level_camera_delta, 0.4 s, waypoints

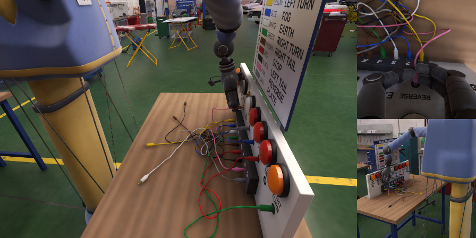R 223 412 735, 24 97 -3, 13 0 99, 1, tips 0 -14 159, 15 6 159, -15 13 162. Base. Camera 538, -3 53 85, 100 6 0

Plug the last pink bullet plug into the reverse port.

R509500499500500500499t500521486i500487492m500480488 B500500500
